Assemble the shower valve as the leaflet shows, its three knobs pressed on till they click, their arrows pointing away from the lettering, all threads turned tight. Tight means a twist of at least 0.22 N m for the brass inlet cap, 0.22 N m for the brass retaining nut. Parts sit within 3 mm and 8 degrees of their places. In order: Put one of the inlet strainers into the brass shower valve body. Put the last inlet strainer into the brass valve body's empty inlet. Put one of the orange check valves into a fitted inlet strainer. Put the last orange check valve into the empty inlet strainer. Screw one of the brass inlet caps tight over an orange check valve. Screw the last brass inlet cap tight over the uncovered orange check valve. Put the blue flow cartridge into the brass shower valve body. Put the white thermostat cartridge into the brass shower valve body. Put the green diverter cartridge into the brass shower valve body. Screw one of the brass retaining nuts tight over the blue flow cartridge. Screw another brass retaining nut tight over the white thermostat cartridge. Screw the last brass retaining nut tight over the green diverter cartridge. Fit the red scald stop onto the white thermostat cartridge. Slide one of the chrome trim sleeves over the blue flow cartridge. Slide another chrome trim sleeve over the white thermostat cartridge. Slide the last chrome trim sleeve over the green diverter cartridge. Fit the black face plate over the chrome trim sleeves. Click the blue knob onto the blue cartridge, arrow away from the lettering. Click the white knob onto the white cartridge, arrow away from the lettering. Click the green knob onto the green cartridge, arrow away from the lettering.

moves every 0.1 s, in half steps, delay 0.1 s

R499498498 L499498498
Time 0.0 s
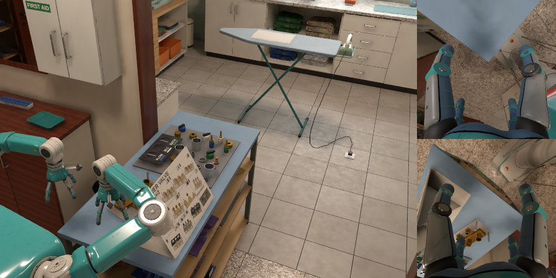C533 R415771537500600499413500549126t500427623i572500623m500572623r428500623e466728487 L355778573500600500588500452126t500573623i573500623m500427623r427500623e285733590

R499494498 L499494498
R499484498e501502504 L499484498e501496502
R498470497e502496506 L499470498e503486501
R498462497e501484504 L499460498e502474499
R499452498e498476504 L499452498e502468499
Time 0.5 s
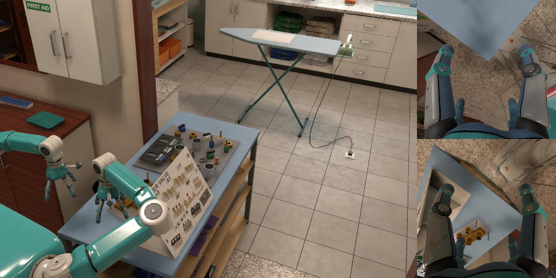C533 R415767537500600499413500549126t500427623i572500623m500572623r428500623e466727488 L355774573500600500588500452126t500573623i573500623m500427623r427500623e286730590

R499446498e498470504 L499446498e502464499
R499446498e497466502 L499446498e502460499
R499450498e498466501 L501450497e501462497
R499462498e498472501 L501462497e502468499
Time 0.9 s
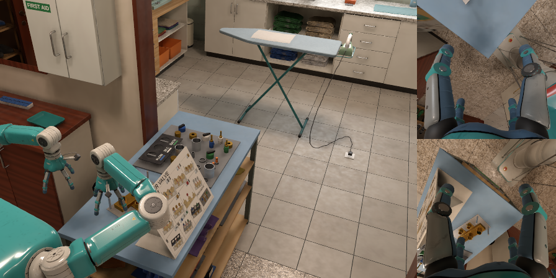C533 R415756537500600499413500549126t500427623i572500623m500572623r428500623e465719489 L355763573500600500588500452126t500573623i573500623m500427623r427500623e286722590

R499464498e498474501 L499462498e500470500
R501464497e500474500 L497464499e499470498
R499466498e500476500 L498468497e500472500
R499464498e499472503 L498464497e500470500
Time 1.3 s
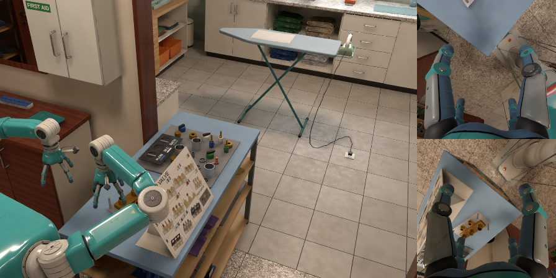C533 R415749537500600499413500549126t500427623i572500623m500572623r428500623e465714489 L355756573500600500588500452126t500573623i573500623m500427623r427500623e286715590

R499456498e499466503 L499454498e500462500
R499452498e498464501 L500452500e500460500
R499456498e498466501 L499456498e502464499
R499464498e499472503 L499464498e500470500
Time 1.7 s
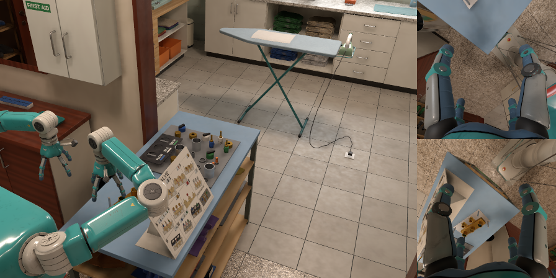C533 R415741537500600499413500549126t500427623i572500623m500572623r428500623e465708489 L355748573500600500588500452126t500573623i573500623m500427623r427500623e286709590

R499460498e499472503 L499462498e500466500
R499456498e499468503 L501456497e502464499
R499460498e499472503 L501460497e503468501
R499470498e501478502 L499470498e501472502
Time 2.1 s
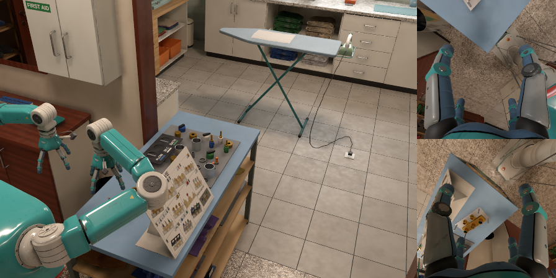C533 R415731537500600499413500549126t500427623i572500623m500572623r428500623e464700490 L355738573500600500588500452126t500573623i573500623m500427623r427500623e287700589

R499484498e501490502 L497482499
Re499502503 L499494498
L499498498
hold
